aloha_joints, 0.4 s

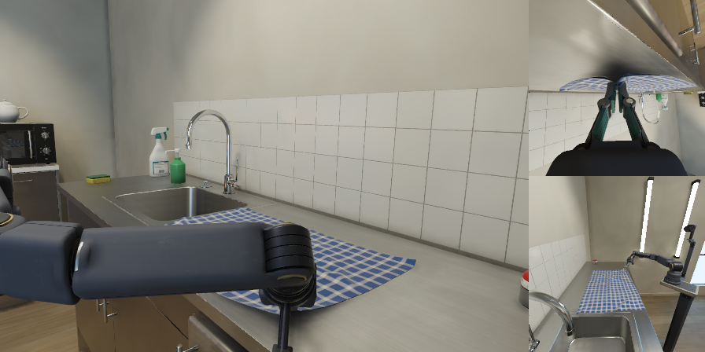R joints 50 95 95 61 -48 82 99, 636 -23 961, 0 76 -65, -100 1 0, 3. Camera 641 -544 1247, -9 98 -17, 100 9 2
[0.871, 1.660, 1.649, 1.072, -0.831, 1.434, 1.722, 0.03]

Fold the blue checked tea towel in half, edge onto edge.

[0.794, 1.501, 1.621, 1.073, -0.841, 1.494, 1.779, 0.06]
